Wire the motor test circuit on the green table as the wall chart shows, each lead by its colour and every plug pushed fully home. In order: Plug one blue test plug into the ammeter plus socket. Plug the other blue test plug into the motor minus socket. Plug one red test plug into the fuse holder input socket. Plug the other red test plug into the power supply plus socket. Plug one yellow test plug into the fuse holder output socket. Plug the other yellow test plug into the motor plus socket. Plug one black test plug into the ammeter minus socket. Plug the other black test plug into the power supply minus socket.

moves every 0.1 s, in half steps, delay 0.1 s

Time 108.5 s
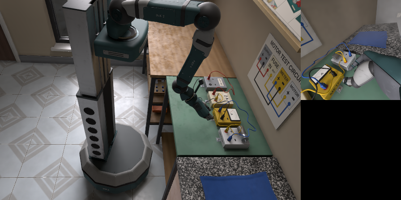C547 R591712436564569533531517406015t515526624i515568626m507543574e557586441

R444472610481456519500i500499500
R461484628480450515500
R470494632481446511500
R472502632481444509500
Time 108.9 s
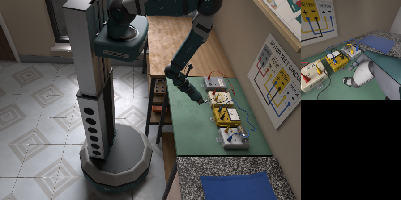C547 R581709456546579540554510417014t515526625i515568626m507543574e559580450

R472510632481444507500
R474516628483444507500
R473526626483444505500
R471536626483442505500
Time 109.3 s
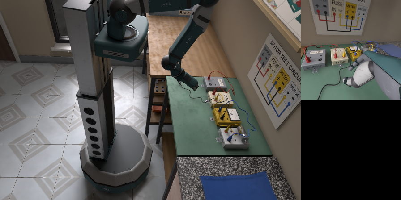C547 R575711481525587542582504443014t515526625i515568626m507543574e562581470

R472546620484446502500
R475552609488452502500
R478550589490462502500
R484542565494472499500
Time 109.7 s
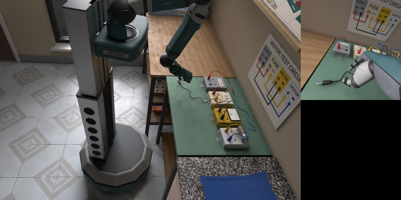C547 R569721503509592539597501475014t515526625i515568626m507543574e562588491

R488530542496482499500
hold
hold
hold
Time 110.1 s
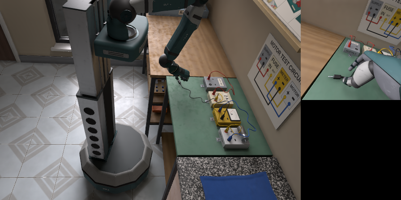C547 R567726510505593537599500486014t515526625i515568626m507543574e561594500

hold
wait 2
R501502504500498500500
R502514516496492501500
R502526528492484501500
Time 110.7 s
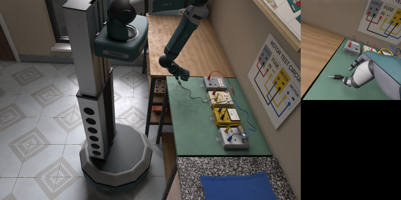C547 R567726510505593537599500486014t515526625i515568626m507543574e561594500

R501536534492482501500
R503540532492482499500
R501538522494488499500
R500528512498494500500
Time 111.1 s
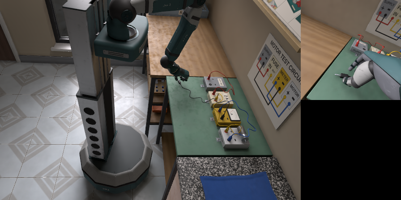C547 R567734517500595531600500499014t515526625i515568626m507543574e559600506

R501516504
hold
R500500500
hold
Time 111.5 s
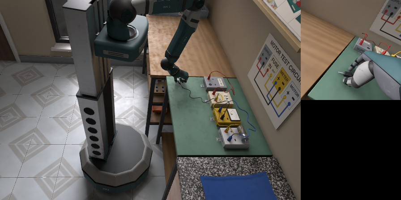C547 R567737518499595531600500501014t515526625i515568626m507543574e559602506

hold
Rt500505500i500494500
hold
Rt500505500i501494500
Rt500505500i501493500
Rt500505500i501494500
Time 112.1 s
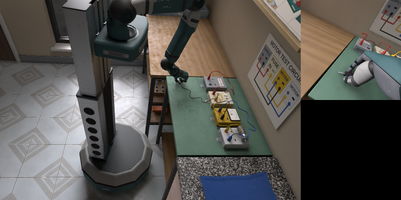C547 R567737518499595531600500501006t516531625i516562626m507543574e559602506

Rt499505500i500493500
Rt500505498i501493497
Rt502517493i503482492m500500497
Rt503528488i505473486
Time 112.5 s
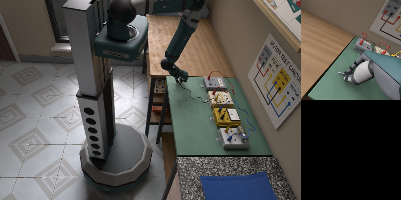C547 R567737518500595531600500501003t515533625i516558627m507543574e559602506

Rt504531486i506472485m500500497
Rm500500497
Rt503529487i505472486m500500497
Rm500500497
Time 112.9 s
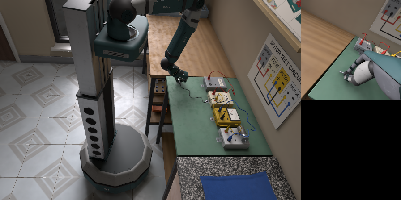C547 R567737518499595531600500501000t516535624i516556625m507543571e559602506

Rm500500497
hold
R500496500500498498500m500500497
R502476500495494495500
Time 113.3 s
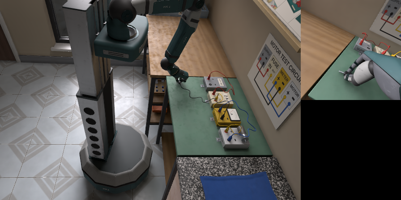C547 R567737518499595531600500501000t516535624i516557625m507543567e559602506

R506452499493488491500m500500497
R514434498487480482500
R522428497480472475500
R534434495475470470500m500501498
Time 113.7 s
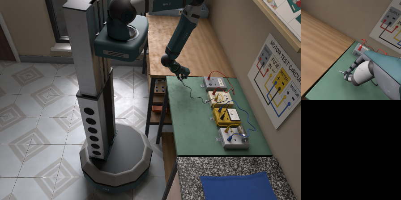C547 R570726517506597524599491512000t516535624i516557625m507543564e558592505

R540444494473468468500
R543456493470470466500
R545462493468470465500
R545470493468472465500
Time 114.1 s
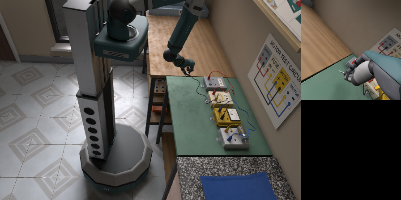C547 R577716516522597510591476534000t516535624i516557625m507544563e558586504

R545474493466474465500
R545480491466476465500
R545484491464476463500
R545488491462478463500
